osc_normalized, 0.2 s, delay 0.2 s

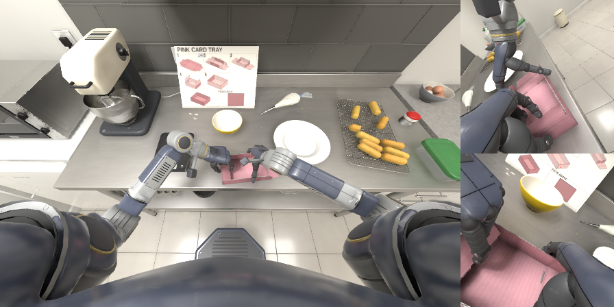R 422 -97 26, -7 14 -99, 99 11 -5, 96, tips 27 -30 115, 22 107 120, 4 108 128, -17 140 103, -39 125 83. L 399 30 38, 1 -8 -100, -11 99 -8, 15, tips 21 -28 125, 21 -75 127, 5 -40 64, -9 -38 59, -21 -38 54. Base. Head 0 58. Camera 101 0 640, 53 0 -85, 0 -100 0

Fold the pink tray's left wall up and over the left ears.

[0.000, 0.000, 0.000, 0.000, 0.000, 0.000, -1.00, 0.000, 0.000, 0.000, 0.000, 0.000, 0.000, 0.000, 0.000, 0.000, 0.000, 0.000, 0.000, 0.000, 0.000, 0.000, -0.007, 0.015, -0.039, 0.000, 0.000, 0.000, 0.69, 0.000, 0.000, 0.000, 0.000, 0.000, 0.000, 0.000, 0.000, 0.000, 0.000, 0.000, 0.000, 0.000, 0.000, 0.000, 0.000, 0.000, 0.000, 0.000, 0.000]
